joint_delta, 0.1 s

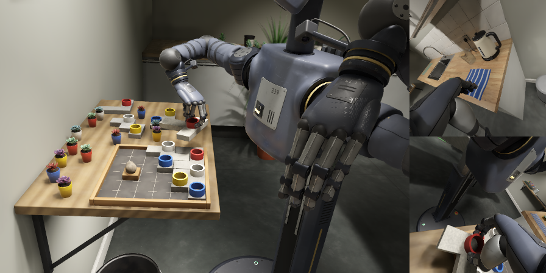R joints 63 91 -63 140 126 -78 -74, 243 -251 987, 1 0 -100, -48 88 0, 35, tips 16 20 125, 24 70 125, 6 70 125, -10 41 57, -21 41 52. L joints 121 95 -67 132 91 -114 57, 316 412 1191, 0 0 -100, -90 -44 0, 96, tips 15 12 123, 21 -106 124, 4 -106 125, -13 -107 122, -28 -104 102. Torso joints 679. Camera 591 691 1410, -35 -83 -43, -93 36 6

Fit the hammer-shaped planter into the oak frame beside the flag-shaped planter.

R504445510505449558645485t503540485i497481494m500480492r500500500l500500500 L500501500500500501499500
